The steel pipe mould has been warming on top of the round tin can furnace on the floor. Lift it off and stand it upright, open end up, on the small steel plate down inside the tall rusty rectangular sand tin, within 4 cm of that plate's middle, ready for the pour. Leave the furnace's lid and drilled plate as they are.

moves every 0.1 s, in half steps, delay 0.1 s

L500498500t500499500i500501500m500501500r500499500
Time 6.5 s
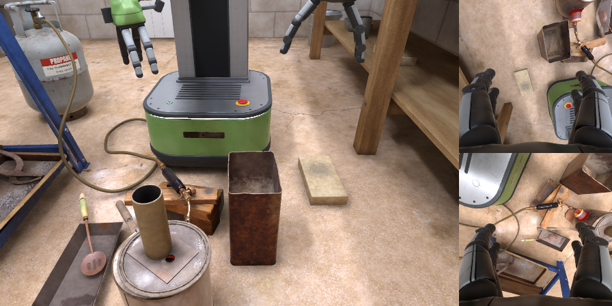C532 R442557447507600498546495411126t518426647i518574647m482574647r482426647e430517521 L546543414491599495404493528126t518574647i518426647m482426647r482574647e534508487

L489502494496500501500t500494500i500506500m500506500r500494500
L473508481492502502500t500488500i500512500m500512500r500488500
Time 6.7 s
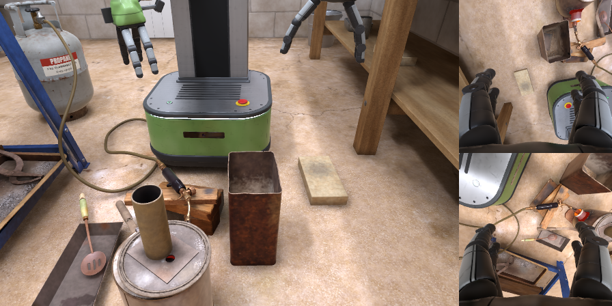C532 R443557447507600498546495411126t518426647i518574647m482574647r482426647e430517521 L546543414491599494404493528126t518572647i518428647m482428647r482572647e534509487

L452518467485504505500t500489500i500512500m500512500r500488500
L434524453473506510500t500491500i500511500m500511500r500489500
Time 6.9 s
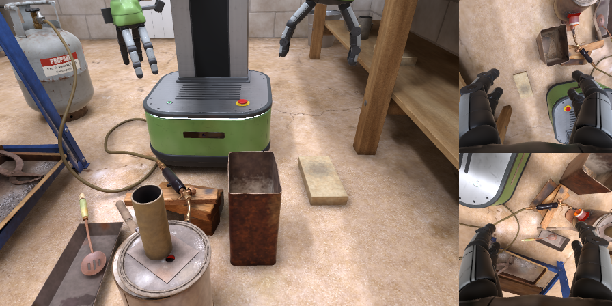C532 R442557447507600498546495411126t518426647i518574647m482574647r482426647e430517521 L541545410490599490405493529110t518563647i518437647m482437647r482563647e533512486

L420528444464508512500t500494500i500511500m500511500r500489500
R500498502 L411532438454508514500t500495500i500511500m500511500r500489500
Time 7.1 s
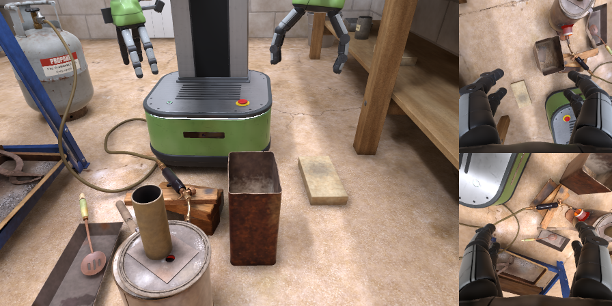C532 R442557447507600498546495411126t518426647i518574647m482574647r482426647e430517521 L533548404485597479406493533100t518559647i518443647m482443647r482557647e532518487

L408534436450508515500t500495500i500504500m500504500r500496500
L408534434450508515500t500493500i500504500m500504500r500496500
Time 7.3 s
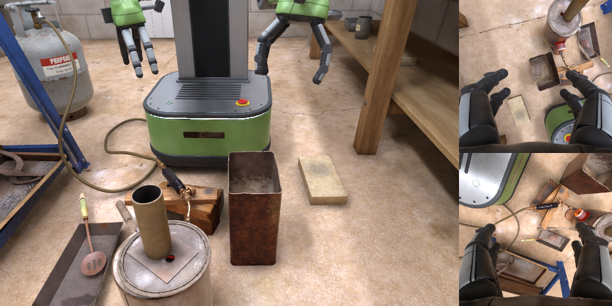C532 R443557447507600498546495411126t518426647i518574647m482574647r482426647e430517521 L523551397480591464407493536091t518556647i518449647m482449647r482551647e530525490

L406532433455510510500t500492500i500503500m500503500r500497500
L406532433462510506500i500516500m500516500r500484500
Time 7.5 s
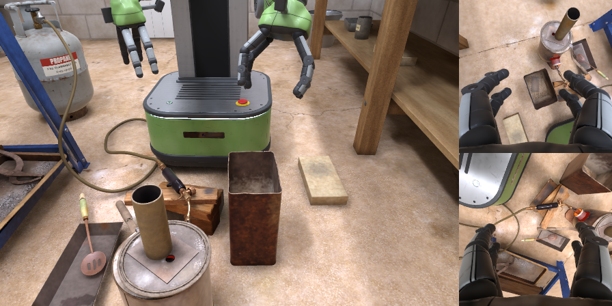C532 R443557447507600498546495411126t518426647i518574647m482574647r482426647e430517521 L514555390475584452409496540085t518551647i518450647m482450647r482550647e529530492

L405530431474510502500t500502500i500502500m500502500r500498500
L405530431485510499500t500501500i500501500m500501500r500499500
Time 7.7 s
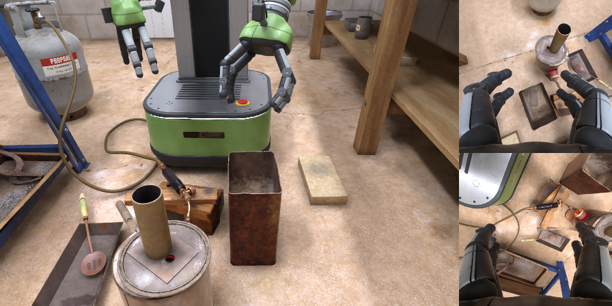C532 R443557447507600498546495411126t518426647i518574647m482574647r482426647e430517521 L504558383472579445410499544075t518549647i518458647m482458647r482542647e527532490

L405528429493510497500t500499500i500494500m500494500r500506500
L405528429497508497500
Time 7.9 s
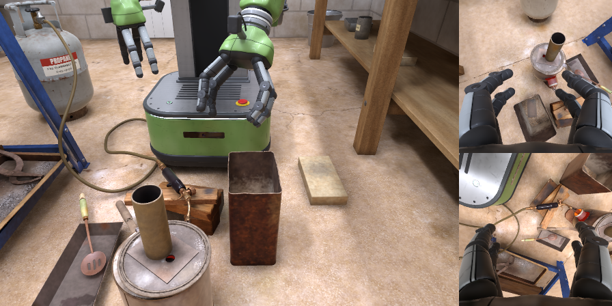C532 R443557447507600498546495411126t518426647i518574647m482574647r482426647e430517521 L494561375471578445412501547080t518550647i518454647m482454647r482546647e524531484

L405524431500508498500
L410522434500510500500
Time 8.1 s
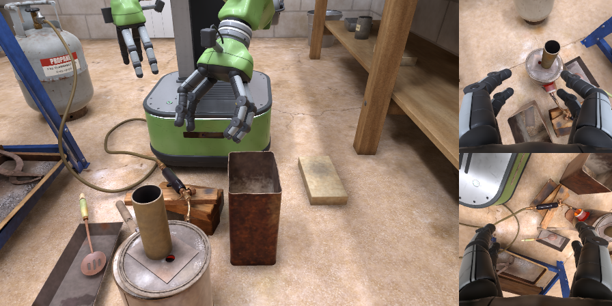C532 R443557447507600498546495411126t518426647i518574647m482574647r482426647e430517521 L485564368471579446413502549080t518548647i518452647m482452647r482548647e520529476

L420520442502508502500
L434516449
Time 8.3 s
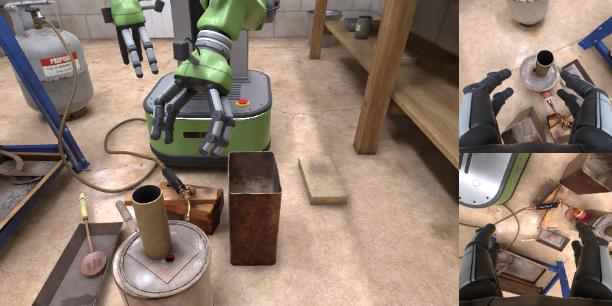C532 R442557447507600498546495411126t518426647i518574647m482574647r482426647e430517521 L476567362469579448415501552080t518548647i518452647m482452647r482548647e516525468

L446510460500502502500
L461508472
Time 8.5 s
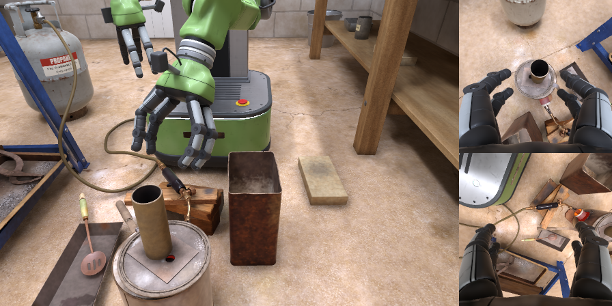C532 R442557447507600498546495411126t518426647i518574647m482574647r482426647e430517521 L470568357469580448415501553080t518548647i518452647m482452647r482548647e513522463

L476504485
L490500494
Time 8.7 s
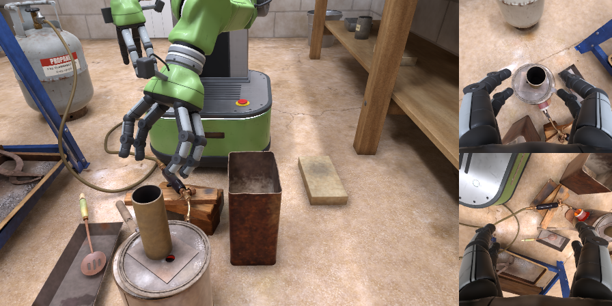C532 R442557447507600498546495411126t518426647i518574647m482574647r482426647e430517521 L467569355468580448415500553080t518548647i518452647m482452647r482548647e511521461

hold
hold
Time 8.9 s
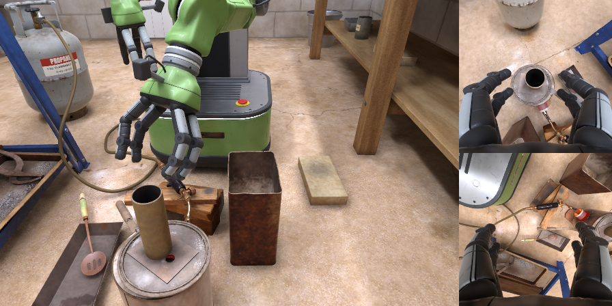C532 R442557447507600498546495411126t518426647i518574647m482574647r482426647e430517521 L467569355468579448415500553080t518548647i518452647m482452647r482548647e511521461

hold
hold
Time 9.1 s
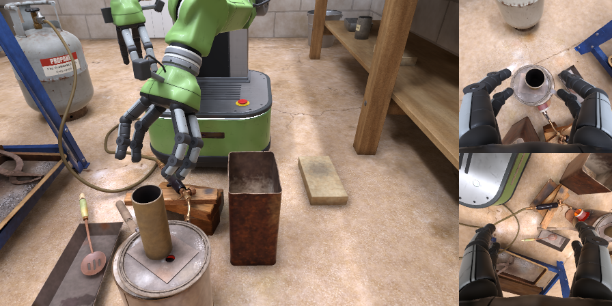C532 R442557447507600498546495411126t518426647i518574647m482574647r482426647e430517521 L467569355468579448415500553080t518548647i518452647m482452647r482548647e511521461

hold
hold
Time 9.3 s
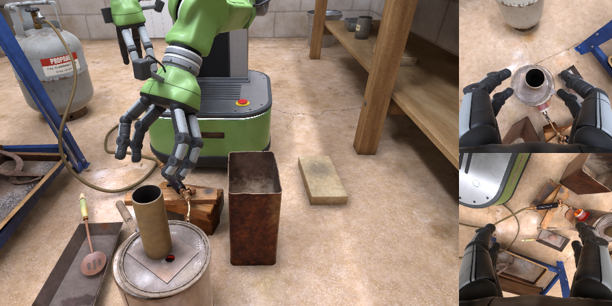C532 R442557447507600498546495411126t518426647i518574647m482574647r482426647e430517521 L467569355468579448415500553080t518548647i518452647m482452647r482548647e511521461

hold
L496516493505500497500t500497500i500502500m500502500r500498500
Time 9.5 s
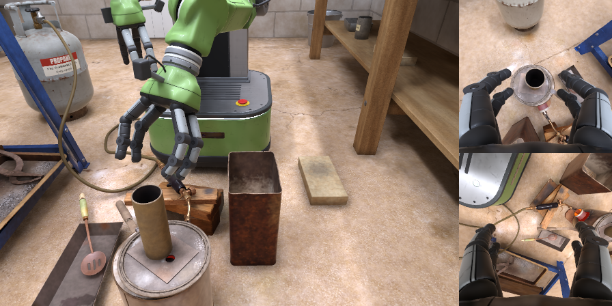C532 R442557447507600498546495411126t518426647i518574647m482574647r482426647e430517521 L467569355468579448415500553080t518548647i518452647m482452647r482548647e511521461

L492536483511500494500t500495500i500504500m500504500r500496500
L489550480513500493500
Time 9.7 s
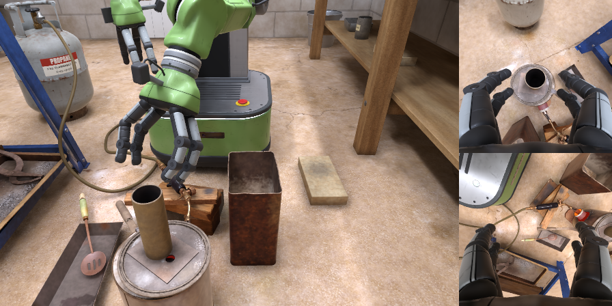C532 R442557447507600498545495411126t518426647i518574647m482574647r482426647e430517521 L466572354470582451415500553076t518546647i518453647m482453647r482547647e510518457

L490552482513500493500t500497500i500504500m500504500r500496500
L491548488511500494500t500498500i500504500m500504500r500496500
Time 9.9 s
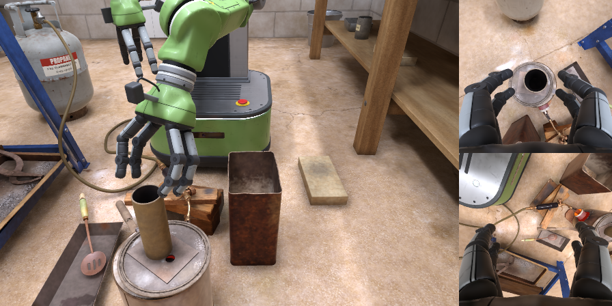C532 R442557447507600498546495411126t518426647i518574647m482574647r482426647e430517521 L465578352472585455415500553072t518543647i518456647m482456647r482544647e508514452

L494540491509500494500t500496500i500504500m500504500r500496500
L498532498505500495500t500496500i500505500m500505500r500495500
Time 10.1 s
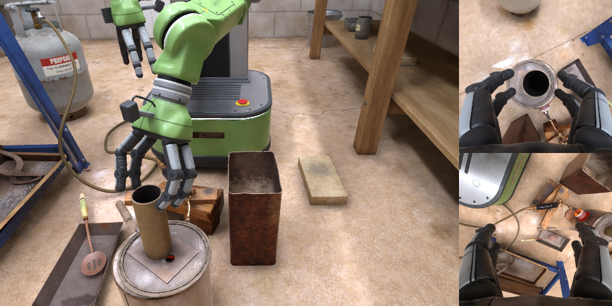C532 R442557447507600498546495411126t518426647i518574647m482574647r482426647e430517521 L465583351474587458415500553068t518542647i518458647m482458647r482542647e506510448

L500518500503500497500t500496500i500505500m500505500r500495500
Lt500495500i500505500m500505500r500495500
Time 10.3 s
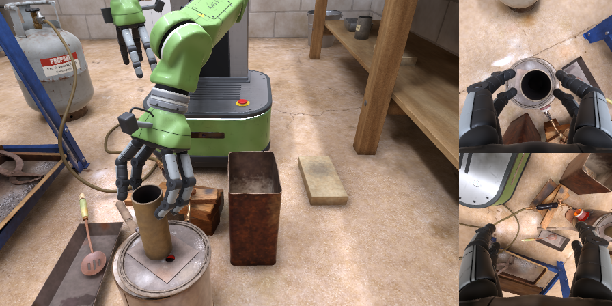C532 R442557447507600498546495411126t518426647i518574647m482574647r482426647e430517521 L464585351475588460415500553062t518539647i518461647m482461647r482539647e505508446

Lt500495500i500505500m500505500r500495500
L500500502t500495500i500505500m500505500r500495500
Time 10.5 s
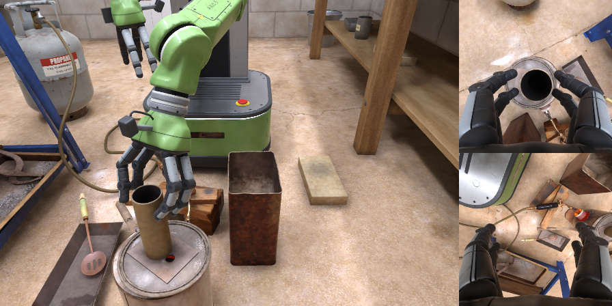C532 R442557447507600498546495411126t518426647i518574647m482574647r482426647e430517521 L464585350475588460415500553056t518536647i518463647m482463647r482536647e505508445

Lt500494500i500505500m500505500r500495500
Lt500494500i500506500m500506500r500494500
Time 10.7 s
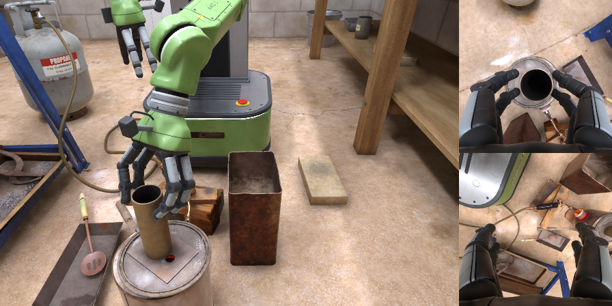C532 R442557447507600498546495411126t518426647i518574647m482574647r482426647e430517521 L464586350475588460415500553050t518533647i518466647m482466647r482534647e505507445

Lt500494500i500506500m500506500r500494500
Lt500494499i500506499m500506499r500494499
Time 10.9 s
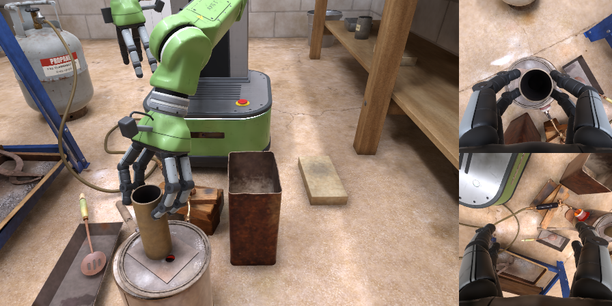C532 R442557447507600498546495411126t518426647i518574647m482574647r482426647e430517521 L464586350475588460415500553043t518529647i518470647m482470647r482530647e505508445

Lt500494499i500506499m500506499r500494499
Lt500499500i500506500m500502500r500499500
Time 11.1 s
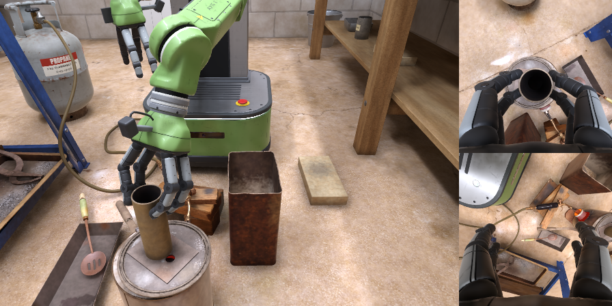C532 R442557447507600498545495411126t518426647i518574647m482574647r482426647e430517521 L464586350475588460415500553038t518527647i518472647m482472647r482528647e505508445

Lt500497499i500505499m500505499r500495499
Lt500490497i500514496m500515496r500485496
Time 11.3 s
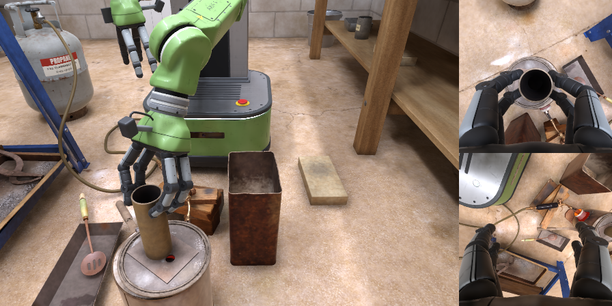C532 R442557447507600498545495411126t518426647i518574647m482574647r482426647e430517521 L464586350475588460415500553038t518527647i518473647m482472647r482528647e505508445

Lt500483494i500522492m500524492r500476492
L500494502t500481494i500524491m500525491r500474491
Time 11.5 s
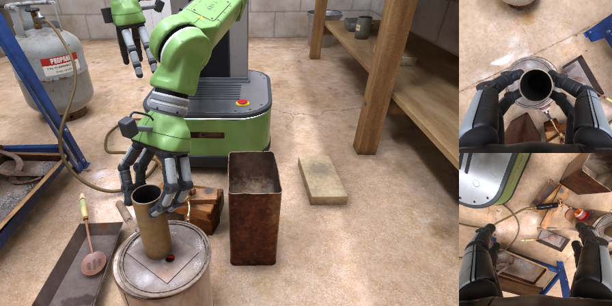C532 R442557447507600498546495411126t518426647i518574647m482574647r482426647e430517521 L464586350475588460415500553035t519526646i518475646m482474646r482527646e505508445

L500484500
L500472500t500483494
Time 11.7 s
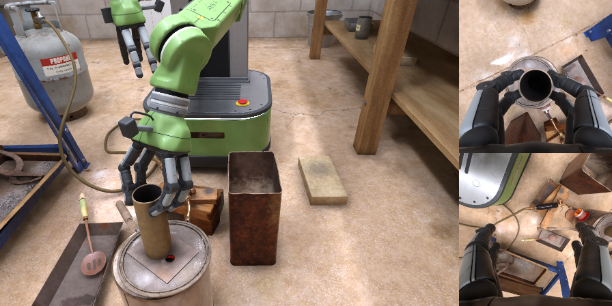C532 R442557447507600498546495411126t518426647i518574647m482574647r482426647e430517521 L464585351475588460415500553034t519524646i518475646m482474646r482526646e505508446

L502452502498504500500i500524491m500525491e507514513
L510444510500510500500
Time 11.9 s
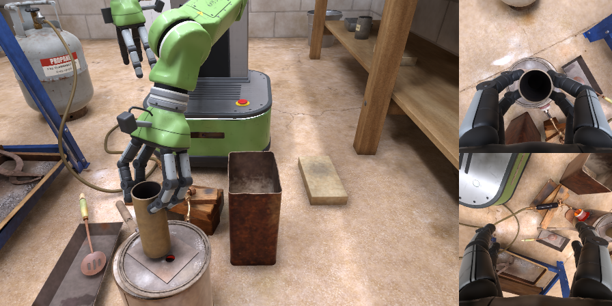C532 R442557447507600498546495411126t518426647i518574647m482574647r482426647e430517521 L465582351475588460416500554034t519524646i518475646m482474646r482526646e505509447

L526442525500518500500
L540450542500528500500
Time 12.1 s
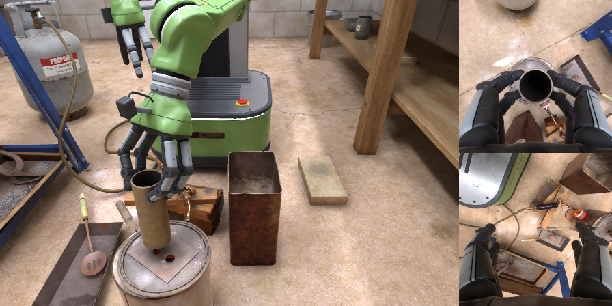C532 R442557447507600498546495411126t518426647i518574647m482574647r482426647e430517521 L467576353473588461419500558034t519524646i518475646m482474646r482526646e508512450

L557470563502538500500
L570486577502546500500
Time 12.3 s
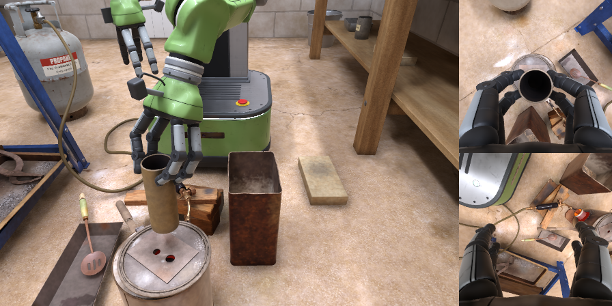C532 R442557447507600498546495411126t518426647i518574647m482574647r482426647e430517521 L472572359468588465427500568034t519524646i518475646m482474646r482526646e512516455

L580498587502554498500
L585500590502558498500
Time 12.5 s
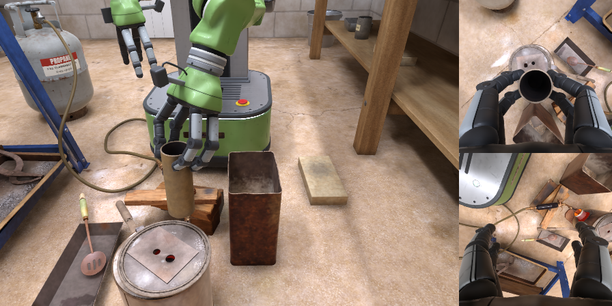C532 R442557447507600498546495411126t518426647i518574647m482574647r482426647e430517521 L480573368463588471440501580034t519524646i518475646m482474646r482526646e518521461

L585500592503560497500
L584500592503560497500
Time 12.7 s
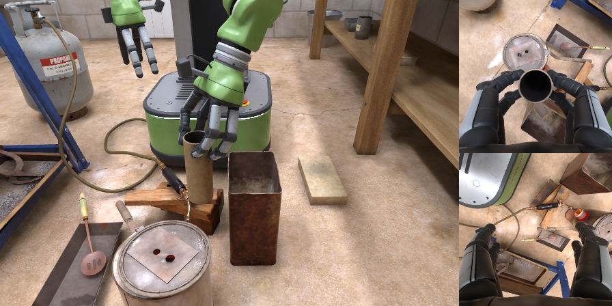C532 R443557447507600498546495411126t518426647i518574647m482574647r482426647e430517521 L488573377459589480457501590034t519524646i518475646m482474646r482526646e523523466

L581500589502558498500
L578500583502552500500
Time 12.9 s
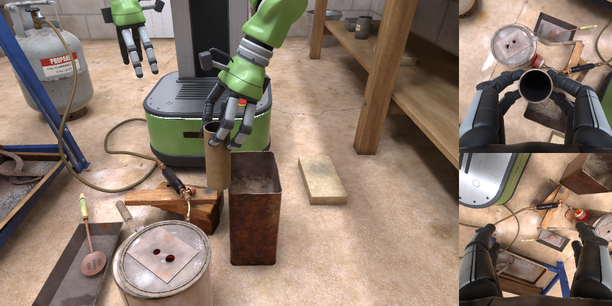C532 R443557447507600498546495411126t518426647i518574647m482574647r482426647e430517521 L496573386457589488476501597034t519524646i518475646m482474646r482526646e527525470

L567500573504542499500e524510525
L554500562504532499500
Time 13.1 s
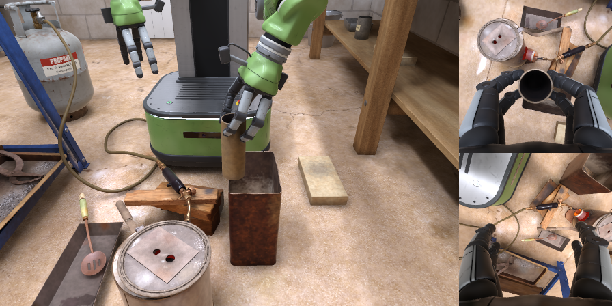C532 R443557447507600498546495411126t518426647i518574647m482574647r482426647e430518521 L504573394456589495491501600034t519524646i518475646m482474646r482526646e529526474

L541500546502522498500
L530498534502514500500
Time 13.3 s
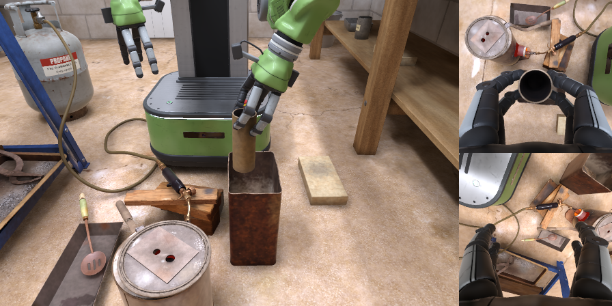C532 R443557447507600498546495411126t518426647i518574647m482574647r482426647e430518521 L508574400456590499499501600034t519524646i518475646m482474646r482526646e531527476

L516496519
hold
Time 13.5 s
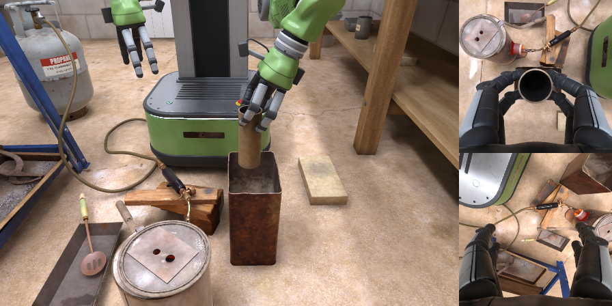C532 R443557447507600498546495411126t518426647i518574647m482574647r482426647e430518521 L510574402456590501502500600034t519524646i518475646m482474646r482526646e531527477

hold
hold
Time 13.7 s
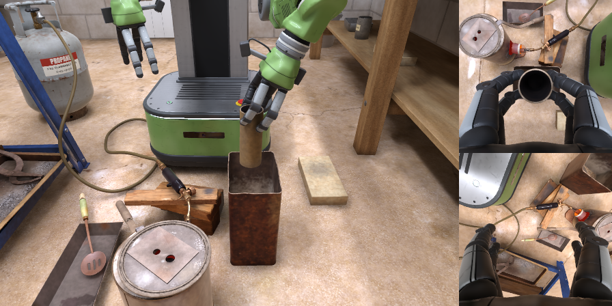C532 R443557447507600498546495411126t518426647i518574647m482574647r482426647e430518521 L510574402456590501502500600034t519524646i518475646m482474646r482526646e531527477

hold
L500518502499500496500
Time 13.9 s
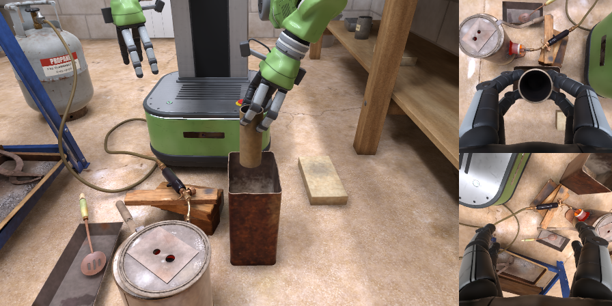C532 R443557447507600498546495411126t518426647i518574647m482574647r482426647e430518521 L510574402456590501502500600034t519524646i518475646m482474646r482526646e531527477

L501544504499500494500
L501576504500500492500
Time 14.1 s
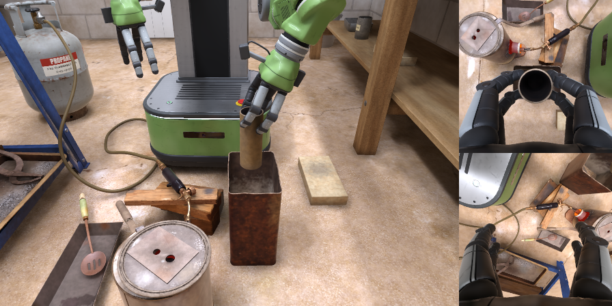C532 R443557447507600498546495411126t518426647i518574647m482574647r482426647e430518521 L510578402458591501502500600034t519524646i518475646m482474646r482526646e531528478

L500596502499500488500
L500610502499500486500
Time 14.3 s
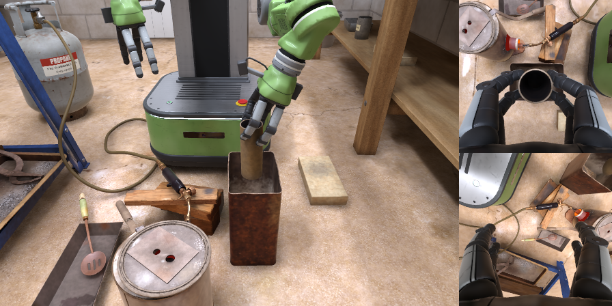C532 R443557447507600498546495411126t518426647i518574647m482574647r482426647e430518521 L510588402461592502502499600034t519524646i518475646m482474646r482526646e530531478

L500614502497500486500
L500608502498500490500
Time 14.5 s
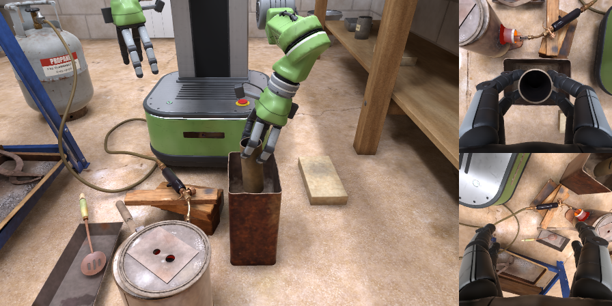C532 R443557447507600498546495411126t518426647i518574647m482574647r482426647e430518521 L510600402465594502503499600034t519524646i518475646m482474646r482526646e529534478

L500600502
L502584500
